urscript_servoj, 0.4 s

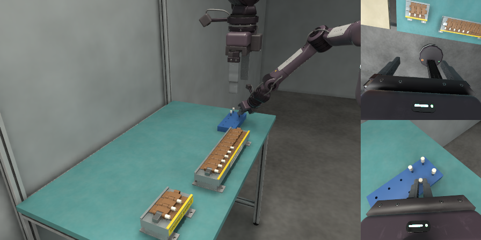R joints 73 57 -123 68 -14 -29 -40, 591 -536 61, 56 -42 -71, -61 -79 -1, 10. L joints -20 140 38 108 -79 46 139, 438 264 481, 0 0 -100, 0 -100 0, 110. Torso joints 888. Base. Camera 293 945 684, 38 -83 -41, -92 -40 -3
servoj([1.2703, 0.9864, -2.1476, 1.1930, -0.2460, -0.5128, -0.7031]) # right
rq_move(231) # right
servoj([-0.3556, 2.4515, 0.6673, 1.8847, -1.3779, 0.7989, 2.4258]) # left
rq_move(0) # left
set_torso([0.888])
set_base([0.000, 0.000, 0.0000])

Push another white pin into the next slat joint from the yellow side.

servoj([1.2971, 1.0151, -2.1435, 1.2324, -0.2640, -0.5232, -0.7149]) # right
rq_move(254) # right
set_base([0.000, 0.000, 0.0002])
